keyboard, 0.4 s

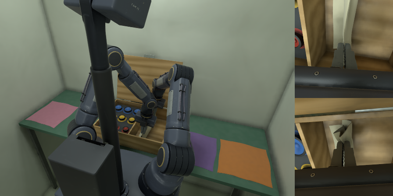R 39 757 1000, -14 99 5, 93 15 -33, 2. L -22 757 828, -14 99 5, 93 15 -33, 2. Base. Camera 846, 0 54 84, 100 0 0

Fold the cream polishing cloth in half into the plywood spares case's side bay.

R> d23 f17 s8 i1 j5 x2 L> d22 f17 s8 i2 j5 x1
